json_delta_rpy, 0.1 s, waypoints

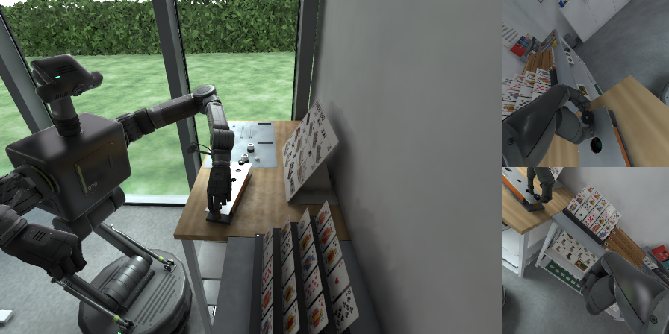R 344 -308 167, 0 0 -100, 94 33 0, 0, tips 21 44 80, 17 48 125, 6 43 74, -10 40 66, -22 39 59. L 501 67 70, -1 1 -100, -26 97 1, 35, tips 16 -22 124, 24 -71 126, 6 -71 125, -10 -40 62, -21 -39 57. Base. Camera 838 -506 654, -29 78 -55, 94 33 -3

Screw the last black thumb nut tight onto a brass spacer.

{"right": {"position": {"x": -0.2, "y": -0.1, "z": -0.2}, "rotation": {"roll": 0.0, "pitch": -0.5, "yaw": 0.7}, "thumb": {"thumb_x": 0.8, "thumb_y": 0.8, "thumb_z": 0.5}, "index": {"index_x": -0.2, "index_y": 0.0, "index_z": 0.3}, "middle": {"middle_x": -0.1, "middle_y": -0.2, "middle_z": 0.2}, "ring": {"ring_x": 0.1, "ring_y": -0.1, "ring_z": 0.4}, "little": {"little_x": -0.1, "little_y": -0.4, "little_z": 0.0}}, "left": {"position": {"x": 0.0, "y": 0.3, "z": 0.2}, "rotation": {"roll": -0.3, "pitch": -0.3, "yaw": 33.5}, "thumb": {"thumb_x": 0.8, "thumb_y": 0.4, "thumb_z": 0.0}, "index": {"index_x": 0.0, "index_y": 0.1, "index_z": 0.1}, "middle": {"middle_x": 0.0, "middle_y": 0.2, "middle_z": 0.0}, "ring": {"ring_x": 0.0, "ring_y": -0.4, "ring_z": 3.2}, "little": {"little_x": 0.7, "little_y": -0.1, "little_z": 2.9}}, "base": {"forward": -0.1, "left": 0.0, "turn_left": 0.0}}
